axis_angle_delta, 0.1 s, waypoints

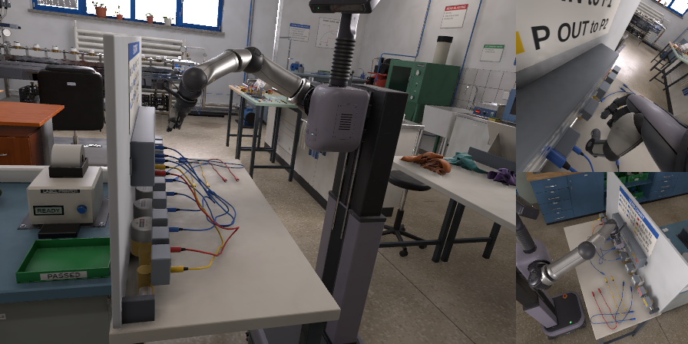R 601 -29 1074, 34 17 -92, -3 -98 -19, 12, tips 14 22 91, 14 57 92, 6 37 62, -8 34 55. Base. Camera 643 1115 1352, -28 -90 -32, -96 26 10

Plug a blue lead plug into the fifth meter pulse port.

position: 0.1 0.2 0.0; rotation: -0.83 -0.54 0.11 0.5; gripper: 1.2; thumb: 0.0 -0.1 0.0; index: 0.0 0.0 0.0; middle: 0.0 0.0 -0.1; ring: 0.0 0.0 0.0
base: 0.0 -1.9 0.0
